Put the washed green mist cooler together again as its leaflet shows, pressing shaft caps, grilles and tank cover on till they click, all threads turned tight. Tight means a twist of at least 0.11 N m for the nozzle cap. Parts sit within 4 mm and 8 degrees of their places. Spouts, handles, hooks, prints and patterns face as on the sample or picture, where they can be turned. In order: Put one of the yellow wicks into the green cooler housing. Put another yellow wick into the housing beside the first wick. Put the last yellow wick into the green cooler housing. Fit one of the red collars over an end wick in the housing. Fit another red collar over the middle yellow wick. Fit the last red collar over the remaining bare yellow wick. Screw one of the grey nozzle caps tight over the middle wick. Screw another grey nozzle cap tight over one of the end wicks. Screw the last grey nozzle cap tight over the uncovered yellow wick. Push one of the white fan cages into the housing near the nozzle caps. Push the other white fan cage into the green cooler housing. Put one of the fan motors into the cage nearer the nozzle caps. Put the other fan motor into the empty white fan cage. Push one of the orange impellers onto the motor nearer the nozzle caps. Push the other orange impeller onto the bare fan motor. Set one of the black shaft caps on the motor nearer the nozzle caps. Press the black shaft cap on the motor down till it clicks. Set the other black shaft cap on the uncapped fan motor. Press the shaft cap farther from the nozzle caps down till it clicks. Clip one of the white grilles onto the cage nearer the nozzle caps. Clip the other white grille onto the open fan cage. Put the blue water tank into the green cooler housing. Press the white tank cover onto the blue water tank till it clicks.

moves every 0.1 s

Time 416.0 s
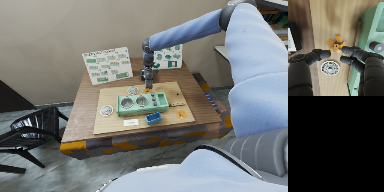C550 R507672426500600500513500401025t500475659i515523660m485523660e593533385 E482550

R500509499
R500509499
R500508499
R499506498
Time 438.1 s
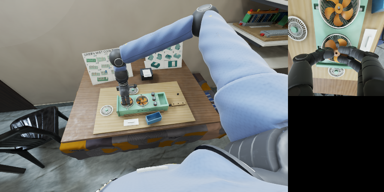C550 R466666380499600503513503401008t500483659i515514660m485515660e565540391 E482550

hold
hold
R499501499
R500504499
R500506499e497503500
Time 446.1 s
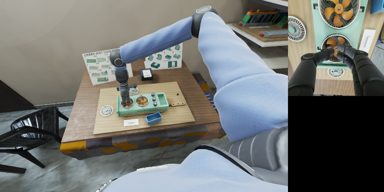C550 R466668380500600500513500401005t500484676i515511679m485512678e565541392 E482550

hold
R500495499t500480495i500527490m500526490
R501490499t500481489i500524482m500524482
R509487502t500484483
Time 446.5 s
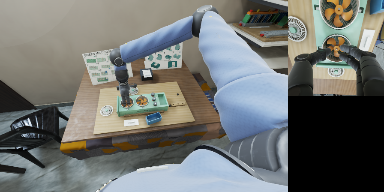C550 R466666380500600500513500401034t500470672i515526669m485526669e566540391 E482550

R520487506t500496487i500503491m500503491
R532488510t500502493i500494498m500494498e535491494
R542491513i500488499m500488499e546493492
R548493514t500502499i500495500m500495500e550497490
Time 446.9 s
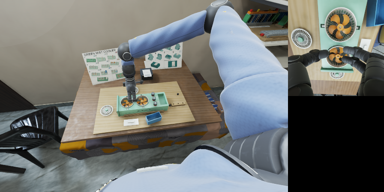C550 R479661385500600500513500401035t500469659i515526660m485526660e580536389 E482550

R550494516t500505500i500495500m500495500e550497488
R549497515t500506500i500497500m500497500e548499486
R548498515e548500484
R549498515t500504500e548499482
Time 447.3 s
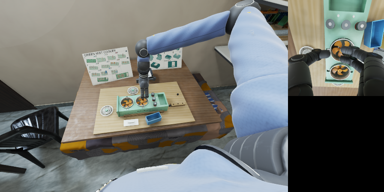C550 R501660392500600500513500401024t500474659i515521660m485521660e601535383 E482550

R550497516t500504500m500499500
R550498516t500500499i500499499m500499499
R549499516t500504497i500496498m500495498
R550499516t500501499i500499499m500499499e540502478
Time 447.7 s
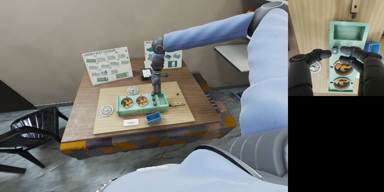C550 R523659399500600500513500401020t500477658i515519659m485519659e620535374 E482550

R550499515t500505499i500497499m500497499e538500477
R549500515t500500501i500502501m500502501e536503477
R549503515t500500501e533507478
R549505516e531508478
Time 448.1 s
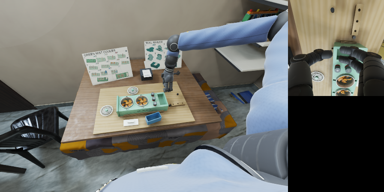C550 R542660406500600500513500401016t500479657i515518659m485518659e636536364 E482550

R549508516t500499501e529507478
R548512514e525508480
R545516514e521510483
R537522512e514513489
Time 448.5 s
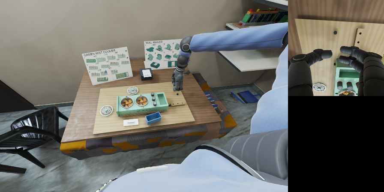C550 R565666414500600500513500401019t500478658i515520660m485520660e647540355 E482550

R528525508e509513493
R519525505e503511498
R510522502
R503515500
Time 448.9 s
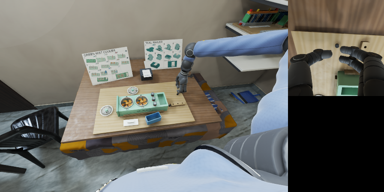C550 R574677417500600500513500401019t500478658i515520660m485520660e649544353 E482550

R500509499
hold
R500500498
hold
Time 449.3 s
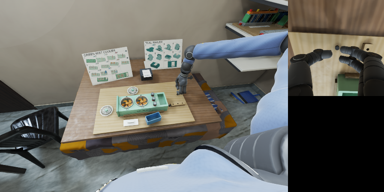C550 R574680417500600500513500401019t500478658i515520660m485520660e648545354 E482550

hold
hold
R499502499
R499507498
R500513498
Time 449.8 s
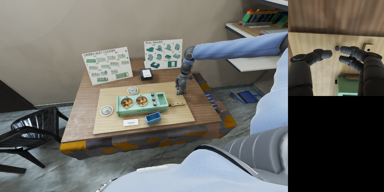C550 R574682417500600500513500401019t500478658i515520660m485520660e648546354 E482550

R500517499
R500517499
R500514499
R499508499
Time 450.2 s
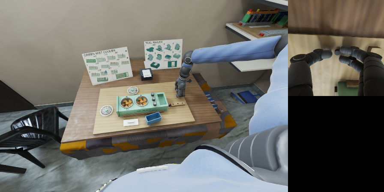C550 R575690417500600500513500401019t500478658i515520660m485520660e647549356 E482550

R499505498
hold
hold
hold
Rt500505500i500496500m500496500
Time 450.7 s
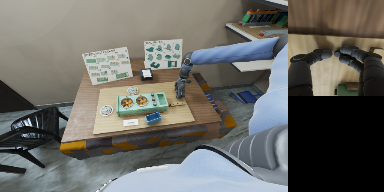C550 R575691417500600500513500401019t500478658i515520660m485520660e646550356 E482550

hold
Rt500505500i500495500m500495500
Rt500504500i500495500m500496500
Ri500495500m500496500
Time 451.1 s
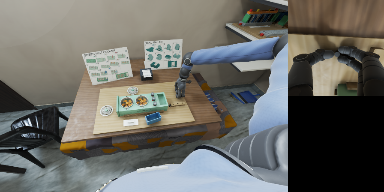C550 R575691417500600500513500401008t500484658i515515660m485515660e647550356 E482550

Rt500503500i500495500m500496500
Rt500499500i500495500m500495500
Ri500495500m500501500
Rt500500499i500500499m500500499
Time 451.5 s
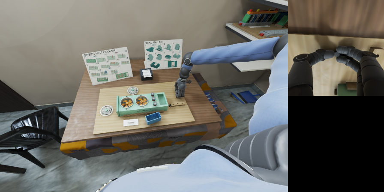C550 R575691417500600500513500401005t500484659i515510660m485512660e647550356 E482550

Rt500504498i500500499m500499499
Rt500505498i500499499m500496499
Rt500504499i500498499m500497499
hold
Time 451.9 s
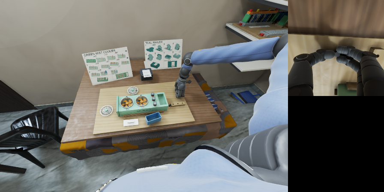C550 R575691417500600500513500401003t500486658i515510660m485512660e646550356 E482550

R499494499m500497499
R499487499e501495499
R498476498t500503498i500497499e503490497
R494467497e503487497
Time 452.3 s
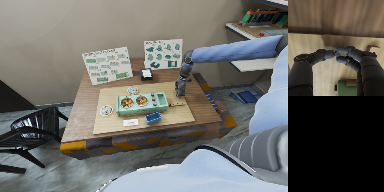C550 R574686416500600500513500401003t500486658i515510660m485512660e647547355 E482550

R485460494t500504498
R475458489m500496498
R465464485t500504498i500497498
R458471483i500496498e483489514
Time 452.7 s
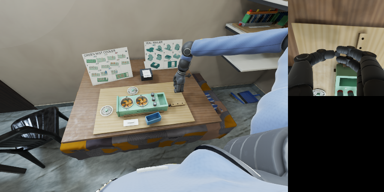C549 R565671413500600501513501401002t500486658i515510660m485511660e647542355 E482550

R453479481t500504498e478490518
R450485480e475493520
R450491479e473496521
R450494478e470497522
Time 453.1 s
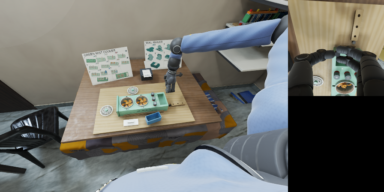C550 R544663405500600501513501401002t500486658i515510659m485511660e636537364 E482550

R450496478e469499522
R451498479e466500522
R452499480e465500521
R454499481
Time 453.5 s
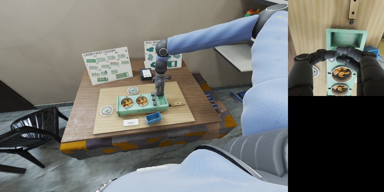C550 R523663396501600501513500401002t500486658i515510659m485511660e620536374 E482550

R456499481
R457500481
R460500483e466502515
R463501484e469501513
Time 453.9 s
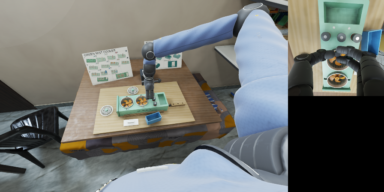C550 R505664388501600500513500401002t500486658i515510659m485511660e604537382 E482550

R469501486e474503510
R476502489e481505507
R483502493
R490502495
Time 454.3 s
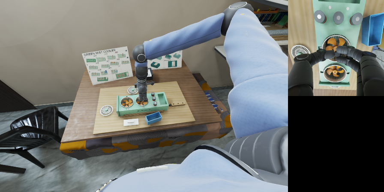C550 R496664384501600500513500401002t500486658i515510659m485511660e594537385 E482550

hold
hold
R499499499
hold
hold
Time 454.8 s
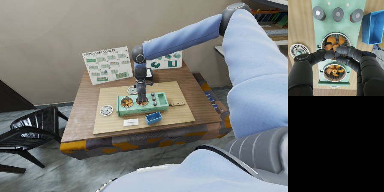C550 R494665384500600500513500401002t500486658i515510659m485511660e593538386 E482550

hold
R500501499
R500505500
R500508501
R500509501
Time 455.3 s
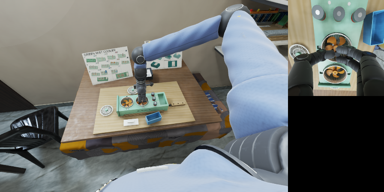C550 R494667384500600500513500401002t500486658i515510659m485511660e593539386 E482550

R501510500
R501509500
R500507500
R499504500
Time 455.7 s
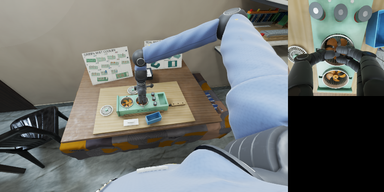C550 R494671385500600500513500401002t500486658i515510659m485511660e593542386 E482550

R499503499
R500502499
R500501498
hold
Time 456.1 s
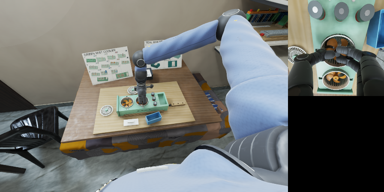C550 R494673385500600500513500401001t500486658i515510659m485511659e593543386 E482550

hold
hold
R500498499
R500495499
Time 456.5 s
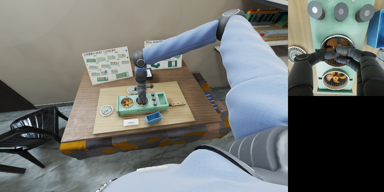C550 R494672385500600500513500401001t500486658i515510659m485511659e593543386 E482550

R499494499
R499493499
hold
hold
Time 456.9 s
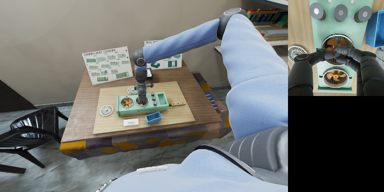C550 R494671385500600500513500401001t500486658i515510659m485511659e593542386 E482550

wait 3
R499500499
R500501499
R500502499
R500503499
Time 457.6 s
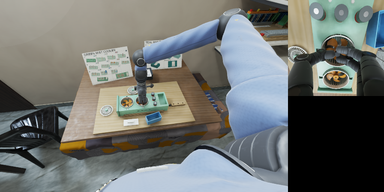C550 R494672385500600500513500401001t500486658i515510659m485511659e593543386 E482550

R499503499e501502500
R499502499
hold
hold
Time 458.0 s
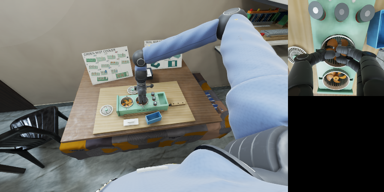C550 R494672385500600500513500401001t500487658i515510659m485511659e593542386 E482550

R500498499
R500496499
R499494499
R499493498
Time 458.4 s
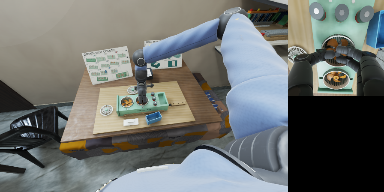C550 R494671385500600500513500401001t500486658i515509659m485511659e593541386 E482550

hold
hold
hold
hold
hold
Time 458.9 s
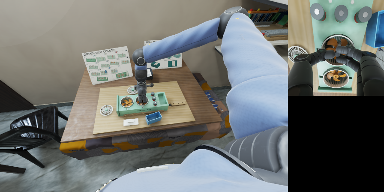C550 R494670385500600500513500401001t500486658i515509659m485511659e593541386 E482550

R500500498
R500501496
R500502496
R499503498
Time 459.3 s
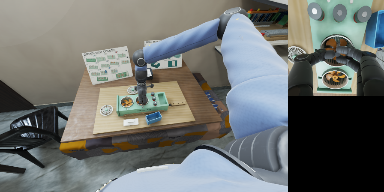C550 R495671384500600500513500401001t500486658i515509659m485511659e593542386 E482550

R499503499
R500502499
R500501499
hold
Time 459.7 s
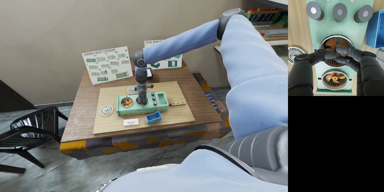C550 R495672384500600500513500401001t500487657i515510659m485511659e593542386 E482550

hold
R499498499
R499495499
R499494499
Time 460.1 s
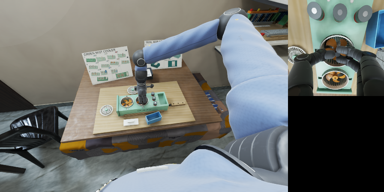C550 R495671384500600500513500401001t500487658i515510659m485511659e593542386 E482550

R500493499
hold
hold
hold
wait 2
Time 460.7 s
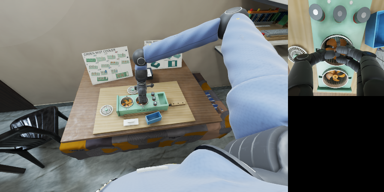C550 R495670384500600500513500401001t500487658i515510659m485511659e594541386 E482550

R500500499
R500502500
R500503500
R500503500
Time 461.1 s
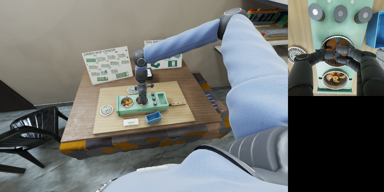C550 R495671385500600500513500401001t500487658i515510659m485511659e594542386 E482550

R499502499
R499502499
hold
hold
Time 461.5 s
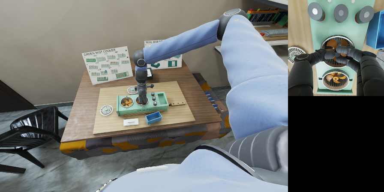C550 R495672385500600500513500401001t500487657i515510659m485511659e593543386 E482550

R500498498
R500496498
R499494499
R499493499
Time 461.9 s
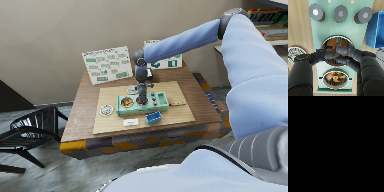C550 R495671385500600500513500401001t500487658i515510659m485511659e594542386 E482550

hold
hold
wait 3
R498500499
R496501499
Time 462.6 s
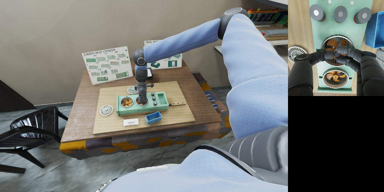C550 R495670385500600500513500401001t500487658i515510659m485511659e594542386 E482550

R497502498
R499502498
R500503499
R500502499
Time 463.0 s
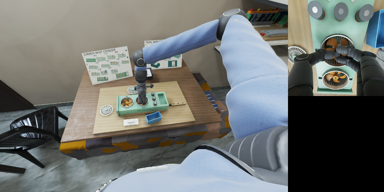C550 R494672385500600500513500401001t500487658i515510659m485511659e593543386 E482550

hold
hold
R499500499
hold
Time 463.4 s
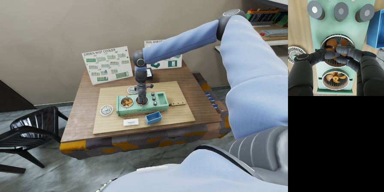C550 R494672385500600500513500401001t500487657i515510659m485511659e593543386 E482550

Ri500497499m500497499
Rt500501499i500500499m500500499
Rt500496500i500506500m500505500
Rt500492501i500510500m500508500
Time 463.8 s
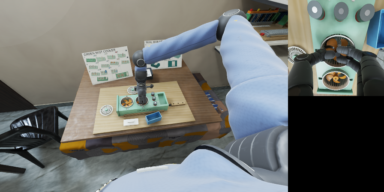C550 R494672385500600501513501401003t500487657i515512659m485513659e593543386 E482550

Rt500491502i500509501m500508501
Rt500491503i500507501m500506501
Rt500492503m500505501
Rt500493502
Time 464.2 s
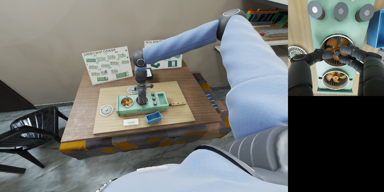C549 R494672385500600501513501401018t500480658i515520660m485520660e593543386 E482550

Rt500494502
R500498499e500497500
R500494498t500497502
R499487497i500499500m500499500
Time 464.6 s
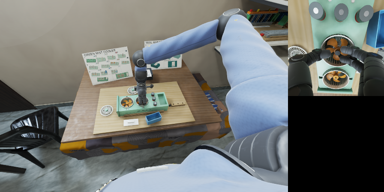C550 R494672385500600501513501401024t500475659i515521660m485522660e593542386 E482550

R499481495t500503500
R500480493t500504499
R501486490t500504499m500499500
R500491491
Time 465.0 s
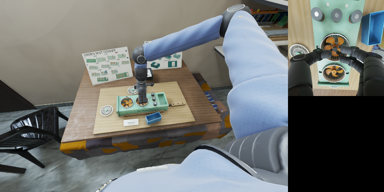C550 R495665382500600500513500401021t500477659i515520660m485521660e594539386 E482550

R500494493
hold
hold
hold
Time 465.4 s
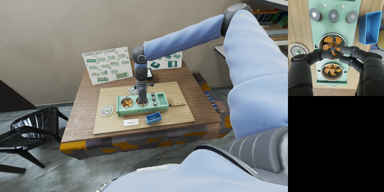C550 R495664381500600500513500401020t500478659i515520660m485520660e595538385 E482550

Rt500515506i500489503m500489503
Rt500514507
Rt500516505i500489503m500489503
Rt500509503i500493504m500493504
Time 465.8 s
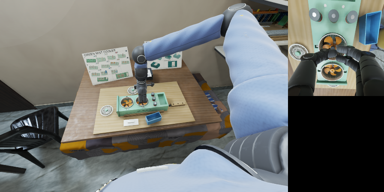C550 R495664381500600500513500401000t500494666i515510664m485510664e594538385 E482550

Rt500505502i500497505m500497505
Rt500501502i500500505m500500505
Rt500501501i500504506m500503506
Rt500501501i500505506m500505506
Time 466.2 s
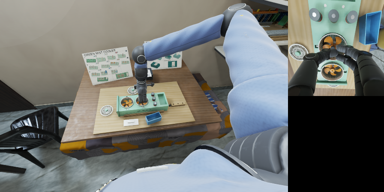C550 R495664381500600500513500401000t500495669i515510671m485510670e594538385 E482550

Ri500506506m500506506
Rt500497503i500506505m500507505
Rt500492506
hold
